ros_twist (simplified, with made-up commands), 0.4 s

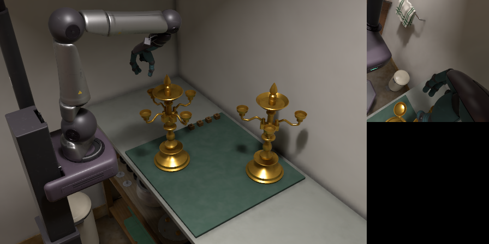R 356 90 512, 0 0 -100, -48 88 0, 36, tips 15 21 124, 24 73 126, 6 72 125, -10 40 66, -22 39 59. Base. Camera -223 -1135 1258, 42 69 -59, 84 -53 -3

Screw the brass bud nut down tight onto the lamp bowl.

finished: true
